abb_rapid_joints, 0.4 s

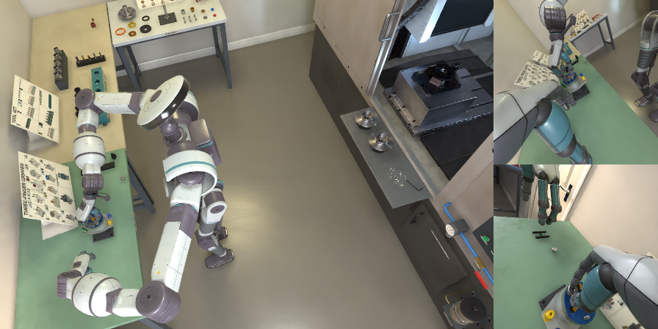R joints 85 35 -99 122 40 -64 69, 537 58 156, -1 1 -100, 86 51 0, 7, tips 15 38 153, 28 75 155, 9 56 88. L joints 110 70 -121 106 126 -51 -70, 543 328 194, 1 0 -100, -7 100 0, 108, tips 21 6 153, 30 -122 155, 6 -122 155. Torso joints 569. Base. Camera -76 993 1805, -11 -52 -84, -96 28 -5
T_ROB_R: MoveAbsJ [85.4,34.8,-99.4,121.7,39.6,-64.0,68.7], vmax, fine, tool0;
T_ROB_R: g_MoveTo 6.9;
T_ROB_R: Set_thumb [15.1,37.8,153.4];
T_ROB_R: Set_index [28.4,74.6,154.8];
T_ROB_R: Set_middle [8.5,55.6,87.8];
T_ROB_L: MoveAbsJ [109.6,70.4,-121.3,106.0,125.9,-51.3,-70.3], vmax, fine, tool0;
T_ROB_L: g_MoveTo 108.0;
T_ROB_L: Set_thumb [21.5,6.2,153.2];
T_ROB_L: Set_index [30.1,-122.2,154.6];
T_ROB_L: Set_middle [5.8,-122.2,154.6];
Set_torso [568.6];
Set_base [0.0,0.0,0.0];

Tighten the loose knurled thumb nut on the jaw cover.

T_ROB_R: MoveAbsJ [85.4,34.8,-99.4,121.7,39.7,-64.1,68.7], vmax, fine, tool0;
T_ROB_R: g_MoveTo 13.2;
T_ROB_R: Set_thumb [21.2,32.9,153.5];
T_ROB_R: Set_index [23.7,80.1,155.1];
T_ROB_R: Set_middle [8.5,55.6,87.0];
T_ROB_L: MoveAbsJ [109.6,70.4,-121.3,106.0,125.9,-51.3,-70.4], vmax, fine, tool0;
T_ROB_L: g_MoveTo 107.6;
T_ROB_L: Set_thumb [21.6,6.1,153.3];
T_ROB_L: Set_index [30.1,-122.1,154.6];
T_ROB_L: Set_middle [5.8,-122.5,154.6];
Set_base [0.0,0.1,0.0];
